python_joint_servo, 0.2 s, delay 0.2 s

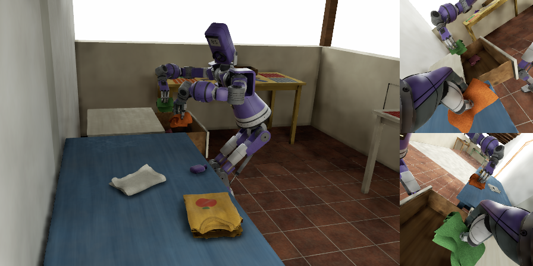R joints 99 64 -64 104 112 -76 -53, 458 -205 942, 0 0 -100, 0 100 0, 11, tips 17 36 123, 20 62 126, 4 62 125, -13 59 122. L joints 118 71 -88 112 116 -63 -47, 438 204 943, 0 0 -100, -14 99 0, 14, tips 18 -34 124, 22 -63 126, 5 -62 125, -13 -58 122. Torso joints 378. Base. Camera 909 2236 1560, -27 -91 -32, -96 27 5
right.servo_j([1.735, 1.115, -1.119, 1.822, 1.959, -1.329, -0.930])
right.gripper.move(0.011)
right.move_thumb(0.017, 0.036, 0.123)
right.move_index(0.020, 0.062, 0.126)
right.move_middle(0.004, 0.062, 0.125)
right.move_ring(-0.013, 0.059, 0.122)
left.servo_j([2.065, 1.243, -1.541, 1.961, 2.025, -1.103, -0.826])
left.gripper.move(0.014)
left.move_thumb(0.018, -0.034, 0.124)
left.move_index(0.022, -0.063, 0.126)
left.move_middle(0.005, -0.062, 0.125)
left.move_ring(-0.013, -0.058, 0.122)
torso.move(0.378)
base.move(0.000, 0.000, 0.000)

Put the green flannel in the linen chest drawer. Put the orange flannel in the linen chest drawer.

right.servo_j([1.736, 1.113, -1.119, 1.820, 1.959, -1.329, -0.929])
right.gripper.move(0.000)
right.move_thumb(0.019, 0.063, 0.111)
right.move_index(0.020, 0.044, 0.119)
right.move_middle(0.005, 0.053, 0.122)
right.move_ring(-0.013, 0.056, 0.121)
left.servo_j([2.063, 1.243, -1.541, 1.958, 2.027, -1.102, -0.829])
left.gripper.move(0.001)
left.move_thumb(0.018, -0.063, 0.111)
left.move_index(0.020, -0.045, 0.119)
left.move_middle(0.005, -0.052, 0.121)
left.move_ring(-0.012, -0.055, 0.120)
base.move(-0.001, -0.010, 0.000)
